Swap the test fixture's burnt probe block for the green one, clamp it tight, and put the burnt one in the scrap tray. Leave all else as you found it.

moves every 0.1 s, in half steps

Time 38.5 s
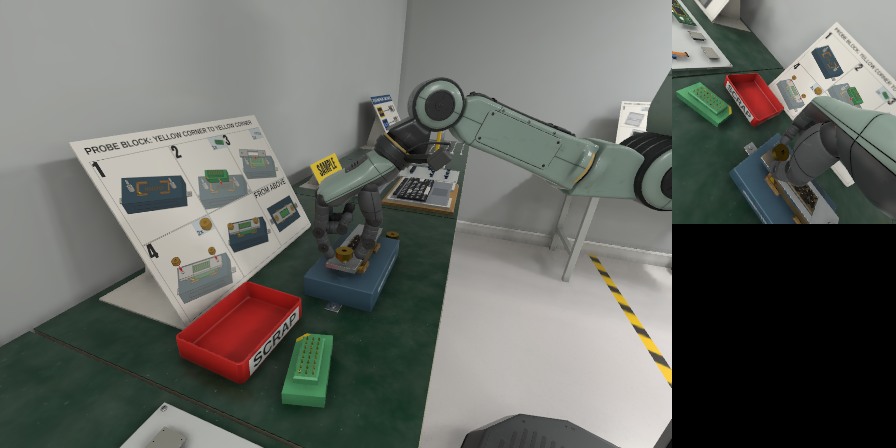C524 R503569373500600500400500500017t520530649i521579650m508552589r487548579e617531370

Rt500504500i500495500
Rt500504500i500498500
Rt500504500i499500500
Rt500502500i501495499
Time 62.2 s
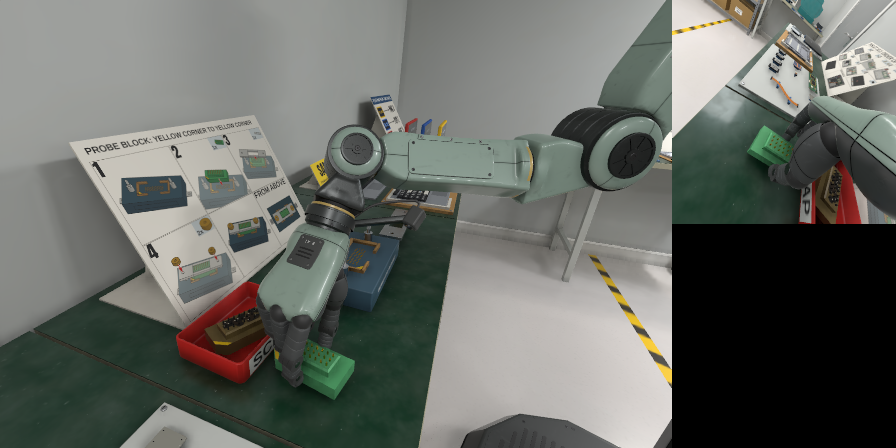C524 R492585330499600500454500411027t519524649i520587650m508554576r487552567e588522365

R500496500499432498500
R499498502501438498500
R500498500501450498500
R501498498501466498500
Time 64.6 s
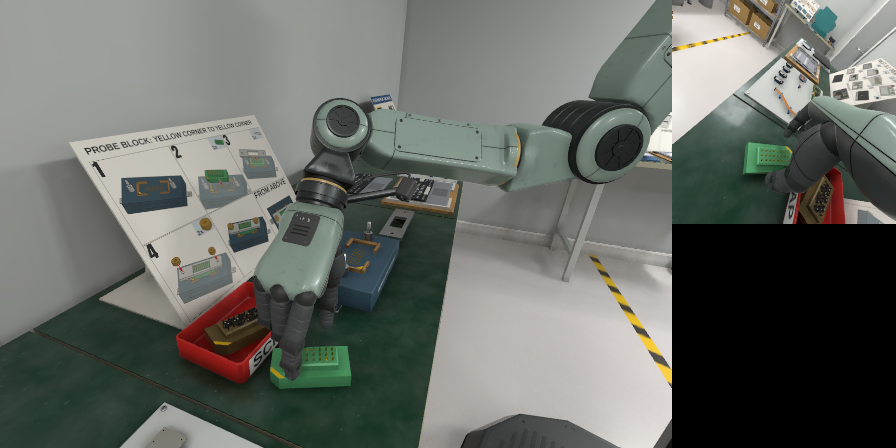C524 R492577330501600500454500411047t519511649i520601650m508553587r487549577e587522365

R500502500499568502500
R501502498500564500500
R500500500502562501500
R500500500501560502500
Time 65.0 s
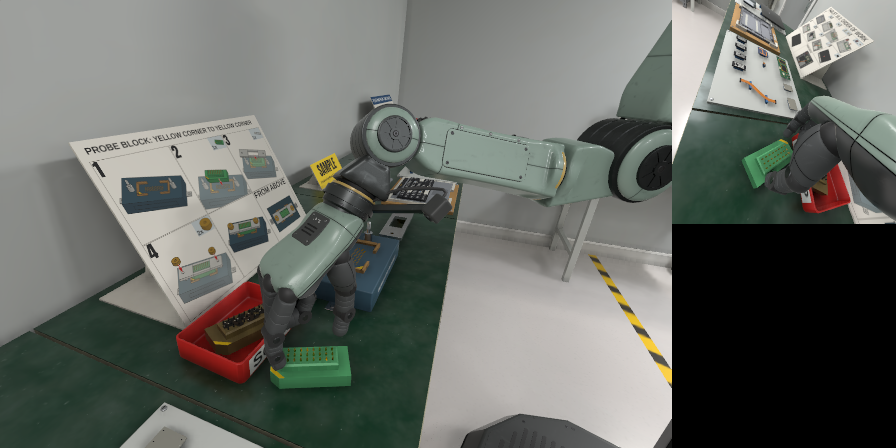C524 R492577330501600500417501444047t519511649i520601650m508553589r487549580e599527364

R500500500501558502500
R500500500502558501500
R501502498500558500500
R499500498502558501500
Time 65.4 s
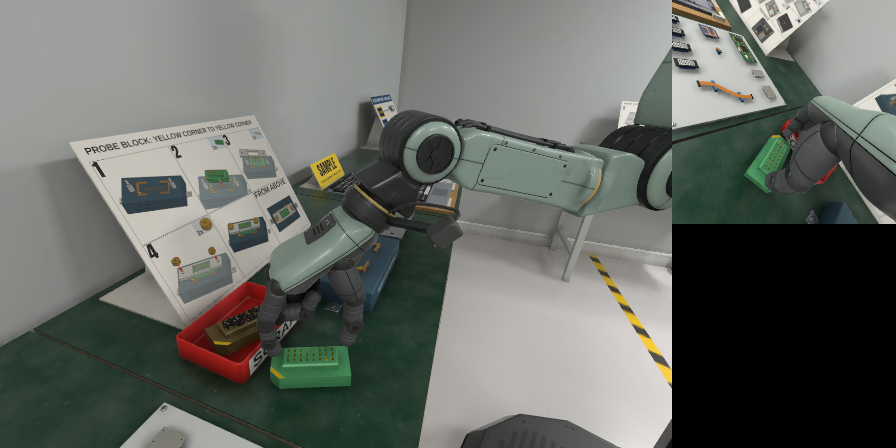C524 R492577330501600499401500486047t519511649i520601650m508553589r487549580e604528361

R500500500502558501500
R500502500502558501500
R500502500502560501500
R499500498502562501500
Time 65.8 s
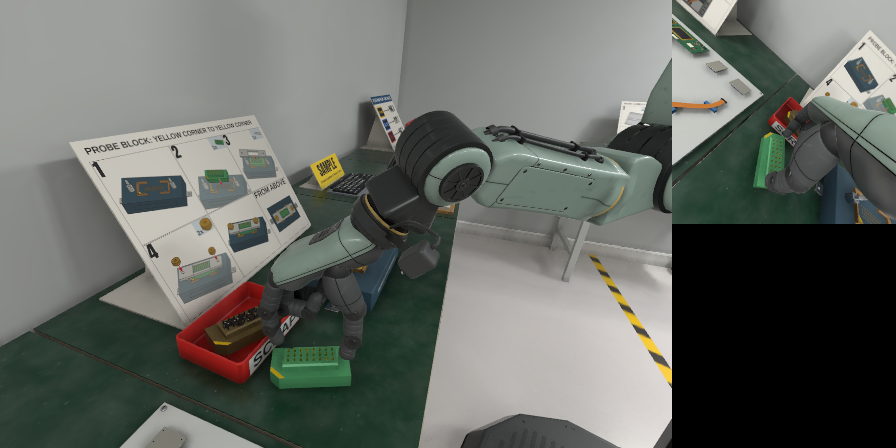C524 R492577330500600499405500531047t519511649i520601650m508553589r487549580e602527357

R501500498501564498500
R500500500501570498500
R500500500502574499500
R501500498502578499500
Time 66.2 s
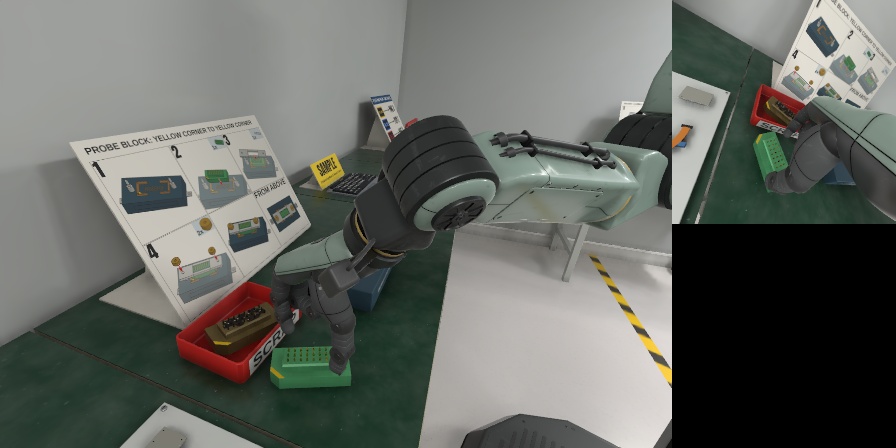C524 R492577330499600499433500574047t519511649i520601650m508553589r487549580e593523349

R499500498501582496500
R498500499501578496500
R500498500503564497500
R502498501501544498500
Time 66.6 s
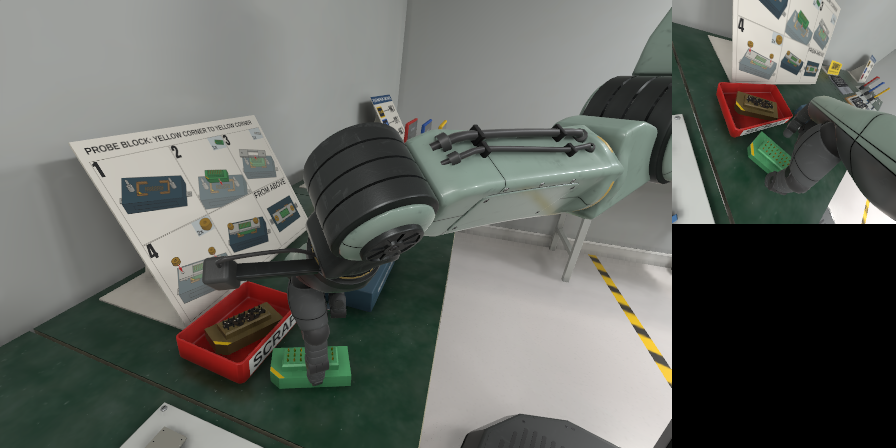C524 R492578330499600500484500599047t519511649i520601650m508553589r487549580e578512340

R502498501501522498500
hold
R500498500
hold
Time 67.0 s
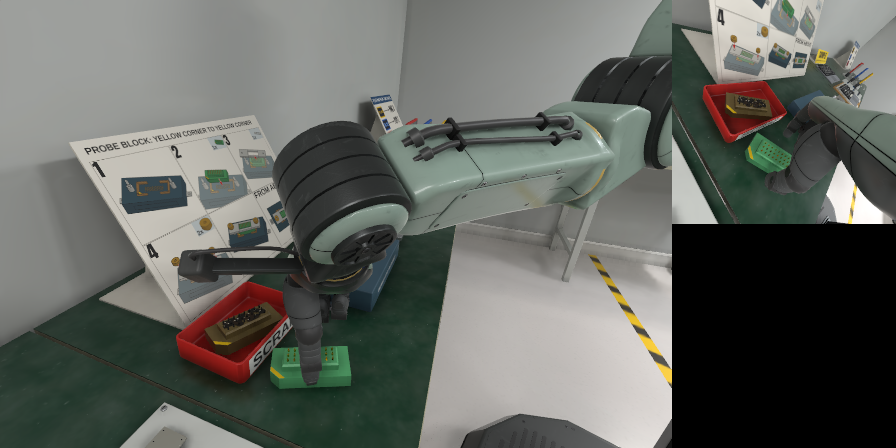C524 R492577330500600500494500600047t519511649i520601650m508553589r487549580e575509339

R500506500t500504500i500498500
R499516502t500506500i500496500
R501522502
R501524502t500505500i500496500
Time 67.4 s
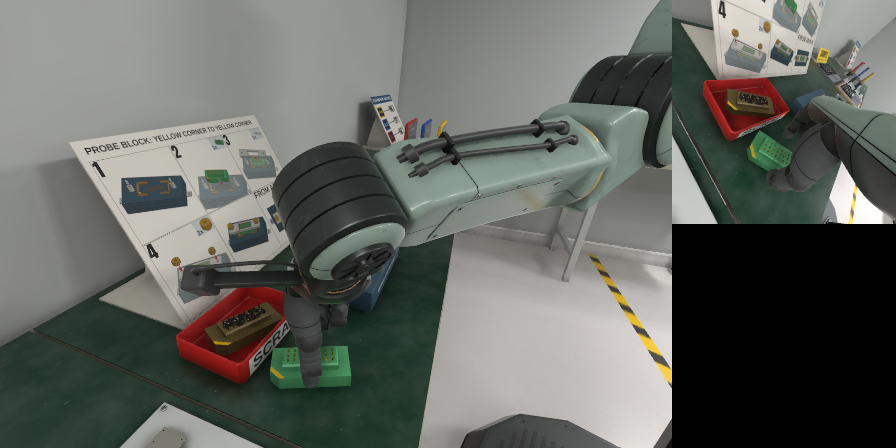C524 R492581330500600500493500600040t519516649i520598650m508553589r487549580e574509338

R501524502t500504500i500496500
R499522502t500504500i500495500
R499518502t500504500i500495500
R500512500i500495500
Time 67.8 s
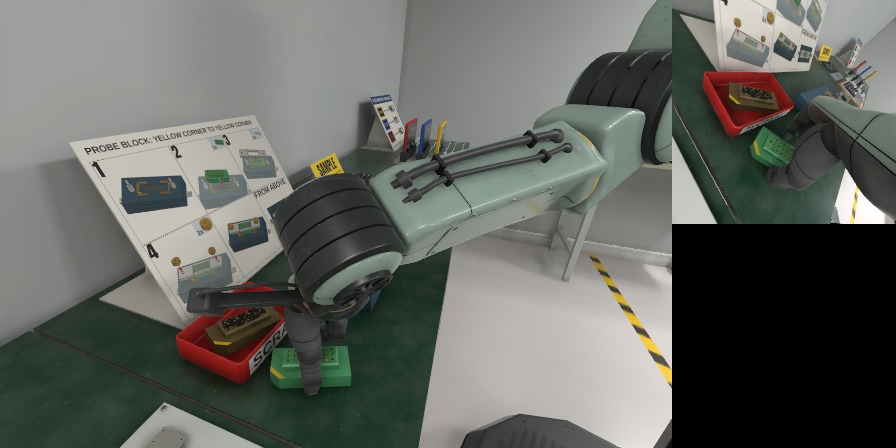C524 R492586331500600500493500600032t519521649i520592650m508553589r487549580e573508338

R500508500t500503500i500494500
Rt500499500i500494500
Rt500498500i500494500
Rt500504499i500496499
Rt501512499i501489498m500500497r500500497
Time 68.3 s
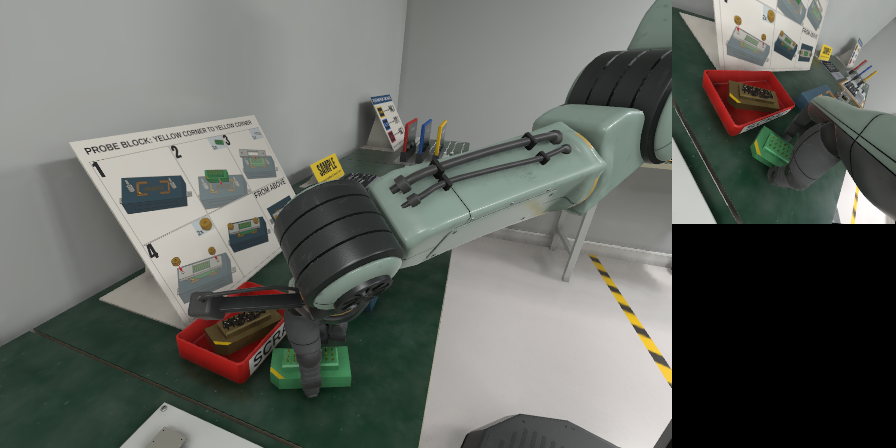C524 R492586331500600500493500600030t519521649i520586650m508553589r487549580e573508338

Rt501519497i502483496m500500496r500500496
R500498500t502520497i503481496
R501488502498496499500t502520496i503479495m500500496r500500497
R504470507498488499500m500500496r500500497
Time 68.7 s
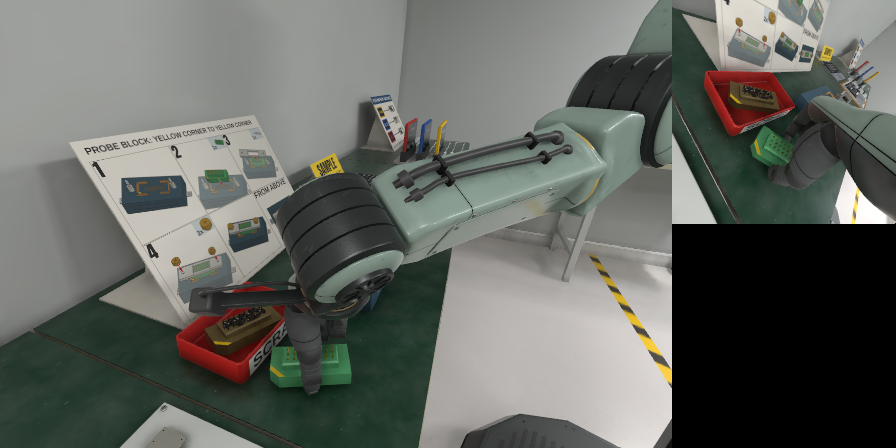C524 R492585331500600499491501600028t519523649i520586650m508553584r487549575e574509339

R512460516500484500500m500500496r500500497
R520458525502480501500t501520496m500500496r500501497
R524462532500476500500m500500496r500501497
R526464539500474500500
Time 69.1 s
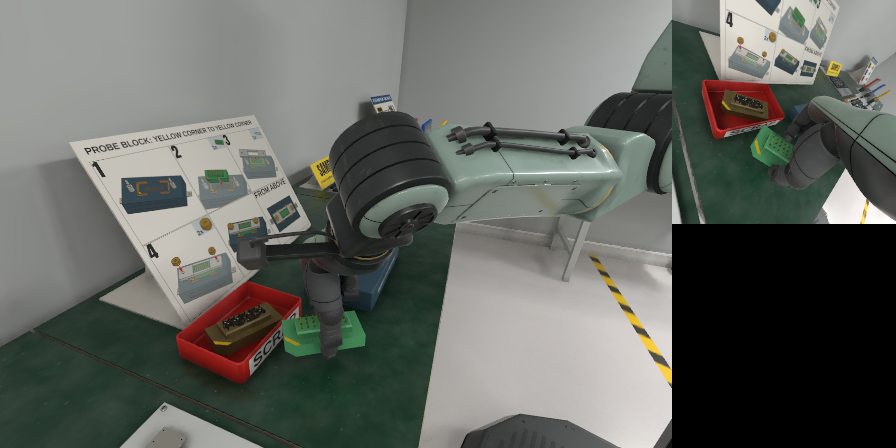C524 R497576337500600499474501597027t519523649i520586650m508553579r487550571e584518345

R529466548500472500500m500501497r500501497
R532466555500470500500
R532466562502468501500
R529468565502466501500i503480495m500500499r500501498
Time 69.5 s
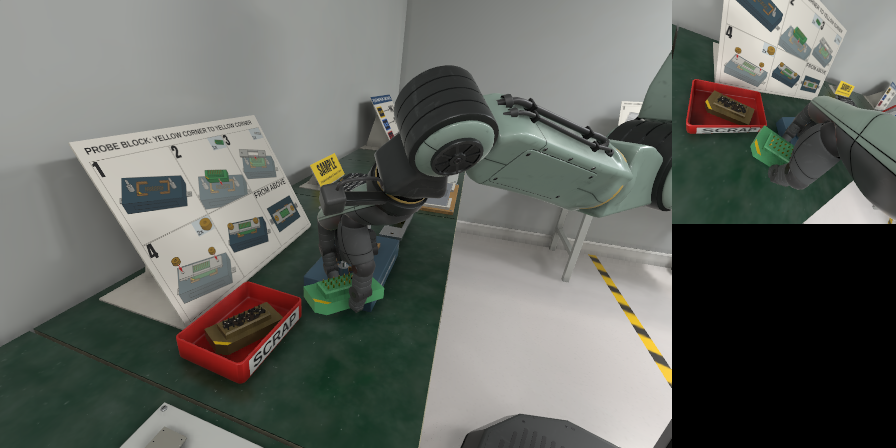C524 R503568349500600500452501588028t519523649i520586650m508554576r487551568e599526355

R526472566500466500500
R523474569500468500500
R521476571502468501500
R516480572502466501500
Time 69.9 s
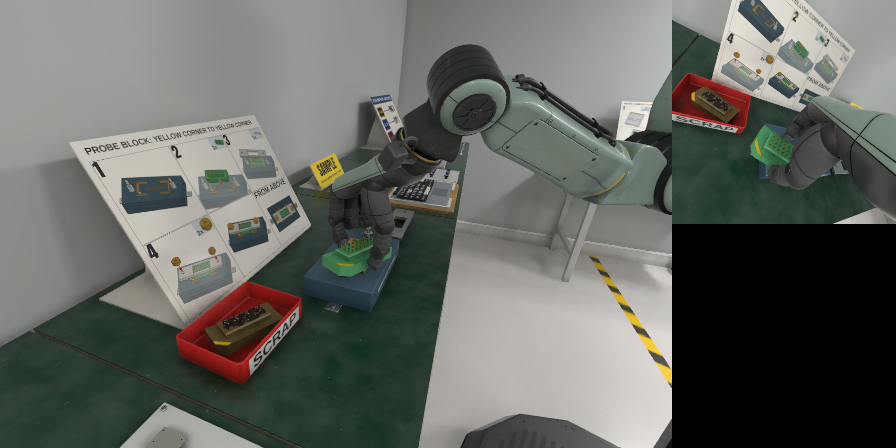C524 R509563365500600500431501572028t519523649i520586650m508554576r487551567e611530363

R513484575500466500500
R509488576500468500500
R505492576501468502500
R503500574501468502500
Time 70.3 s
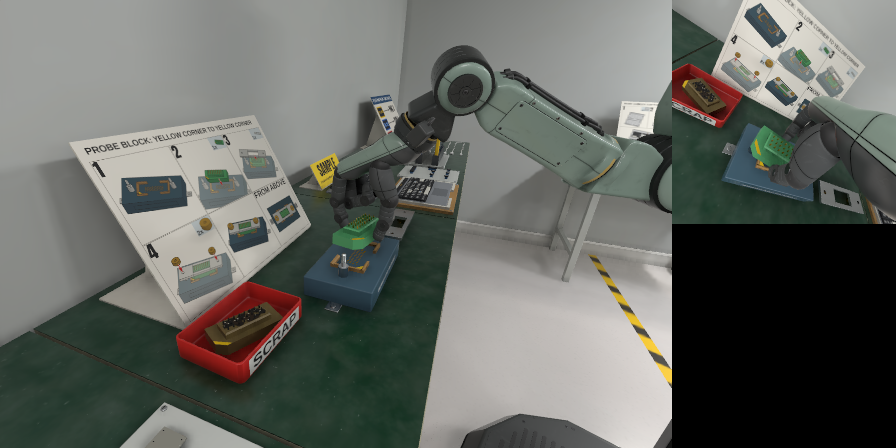C524 R510561381500600500415500553028t519523649i520586650m508554576r487551567e619532368

R501510567500470500500
R500522550500476500500
R498534527502484501500
R499540510502492501500
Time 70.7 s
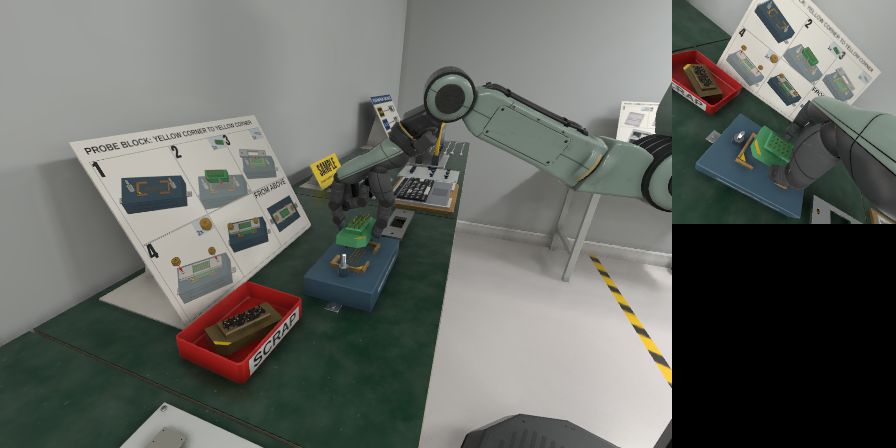C524 R510567390501600500408501538028t519523649i520586650m508554576r487551567e621532370

R499542502
R500534500
R501516498
R500504500
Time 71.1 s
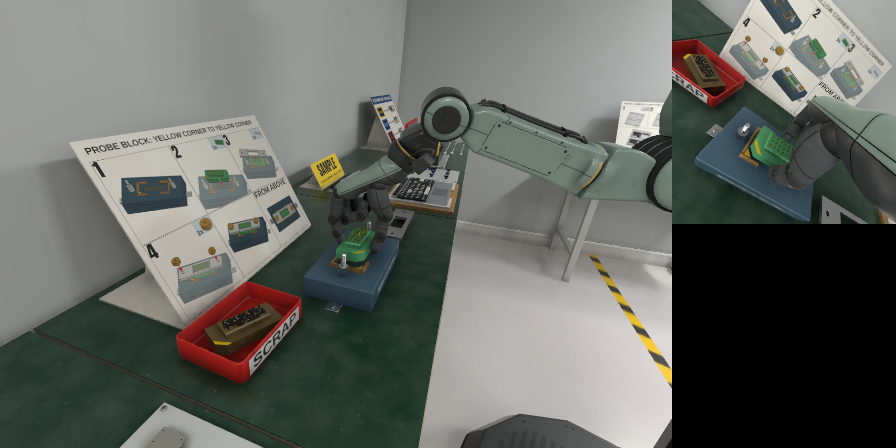C524 R510573391501600500407501538028t519523649i520586650m508554576r487551567e623532370

R500500500
hold
hold
R502502501501500502500
R502508501504500501500
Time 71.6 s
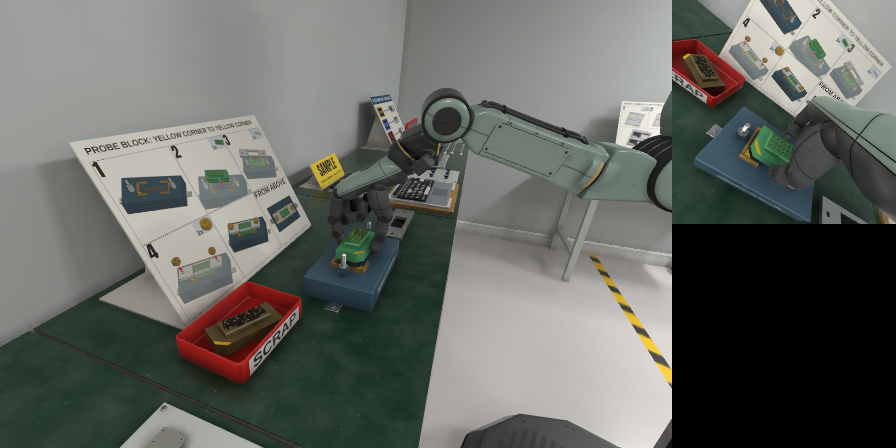C524 R510573391500600500407500538028t519523649i520586650m508554576r487551567e624532370

R500510500
R498508499
R500508500
R502508501
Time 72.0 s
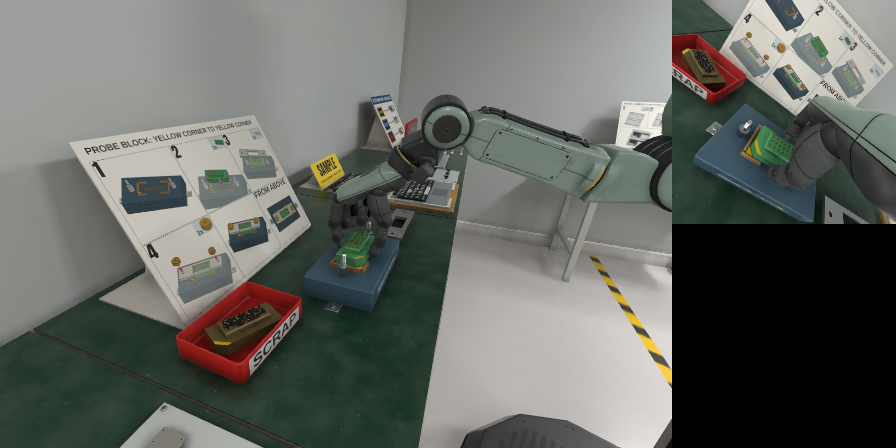C524 R510575391500600502407499538028t519523649i520586650m508554576r487551567e624532370

R502506501
R502506499
hold
hold
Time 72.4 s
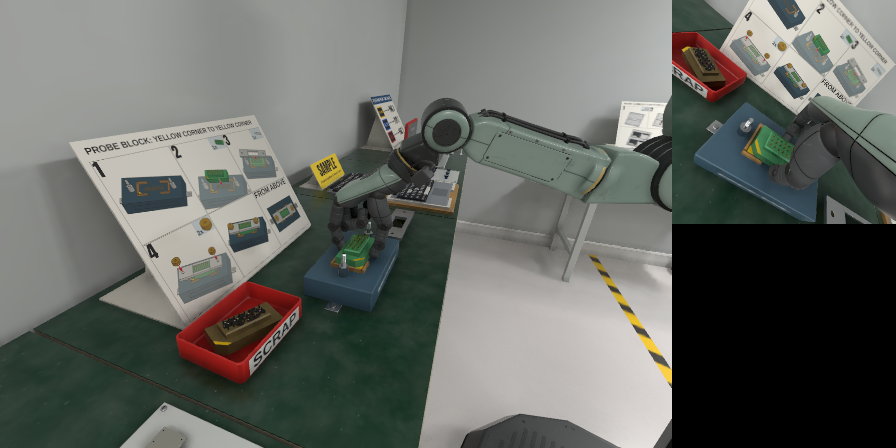C524 R510576391500600502407499538027t519523648i520586650m508554576r487551567e624532370

R500500500
hold
Rt501514498i502485497
Rt500505499i500495499
R500498500t500499500i500501500
R500496500
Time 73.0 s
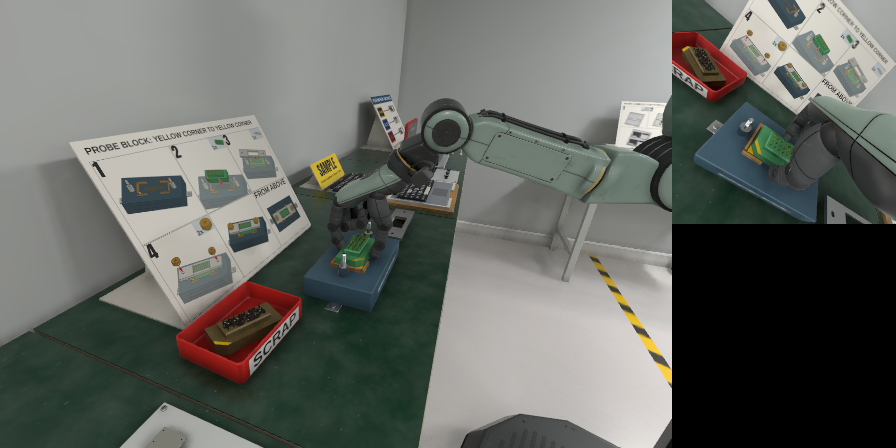C524 R510576391500600502407499538029t519522648i519588650m508554576r487551567e624532370

R500492500t500499500
R500478500i500501500
R501464502t500497500i500503500
R507464511t500494500i500508500m500499504r500499504
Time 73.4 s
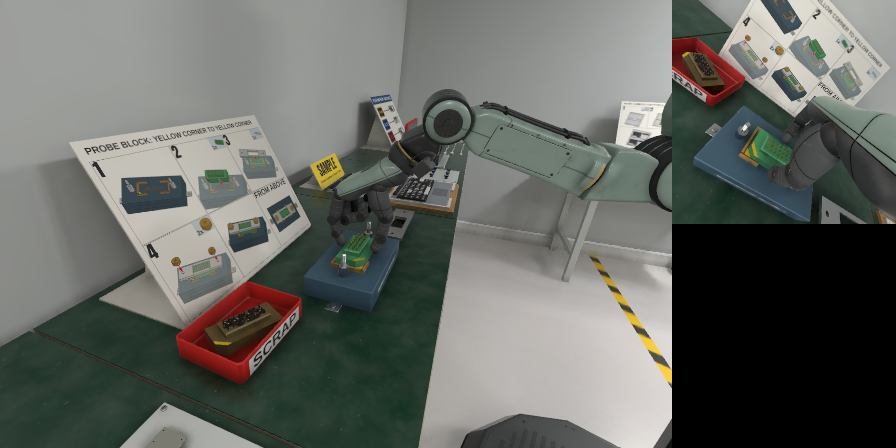C524 R510572391500600502407499538032t519521648i520589650m508554576r487551567e623532370

R515472525t500491500i500510500m500498508r500498506
R528480548m500498509r500499506
R536488567498500499500t501497500m500500507r500499507
R545496580m500501506r500499506
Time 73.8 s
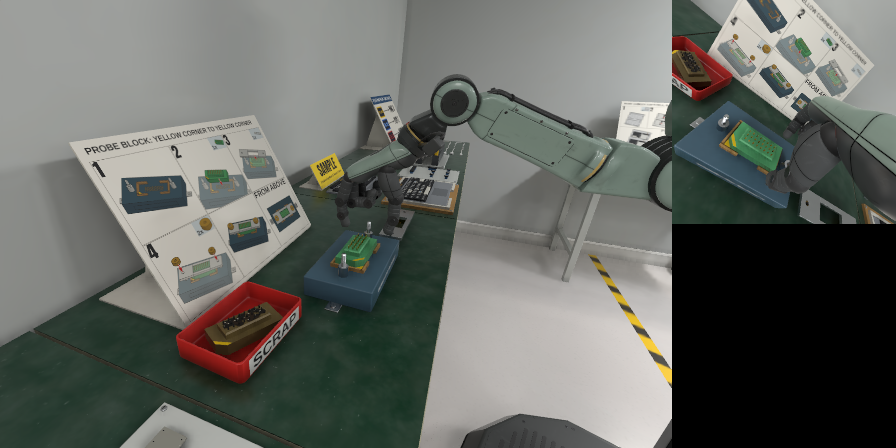C524 R516567401500600501407499538044t519512648i520599650m508552585r487550574e626532370

R549502588r500499505
R551508590
R551512590
R551516590r500500501
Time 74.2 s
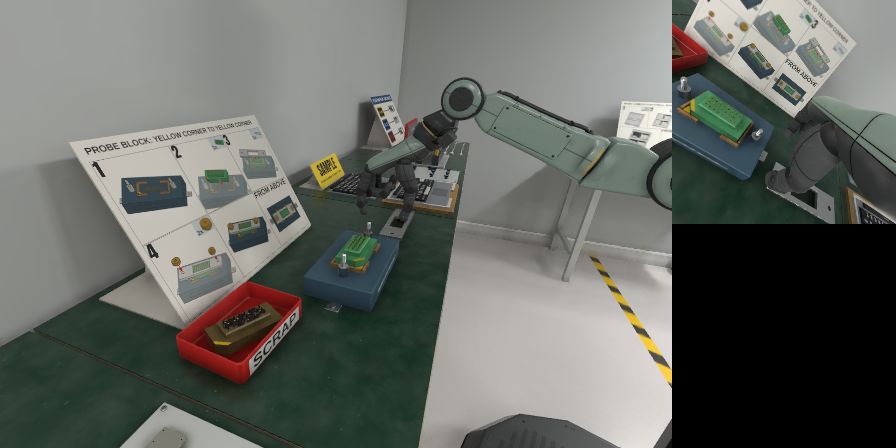C524 R527569420499600500407499538044t520513648i520599650m508553589r487549579e629532370

R549520588501500498500
R545524582
R539528572
R529530550500500500500
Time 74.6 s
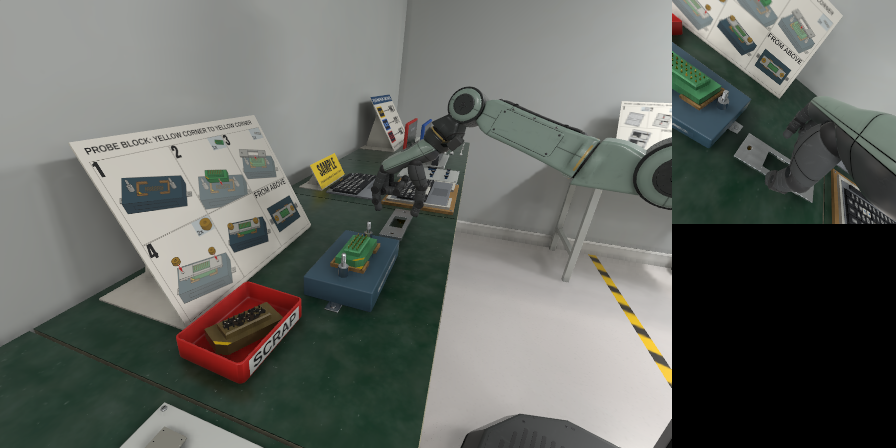C524 R537574438500600500407500537044t520513648i520599650m508553589r487549580e628532372

R518530530
R508520515
hold
hold
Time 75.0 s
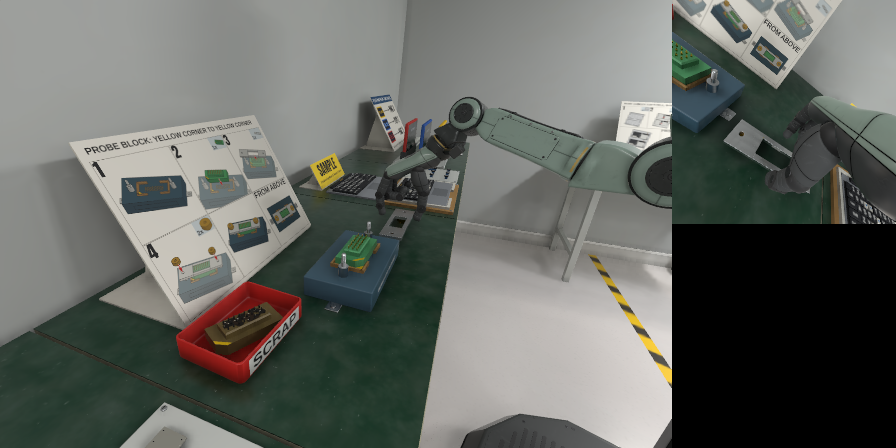C524 R540578442500600499407500537044t520513648i520599650m508553589r487549580e628532373

hold
R500510500t500504500i500497500
R500520500502500499500t500506500i500496500
R501522498i500495500
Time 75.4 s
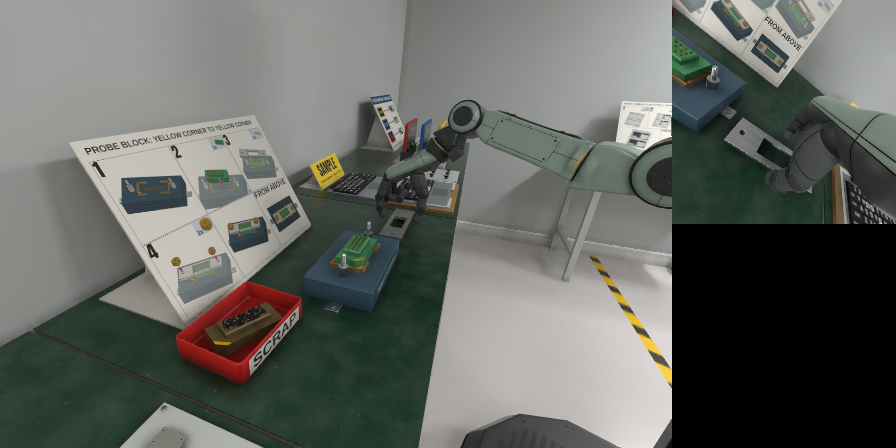C524 R540580442500600500407500537040t520516649i520597650m508553589r487549580e628532373

R501520498t500505500i500495500
R500516500t500504500i500495500
R500512500i500495500
R500506500t500503500i500495500
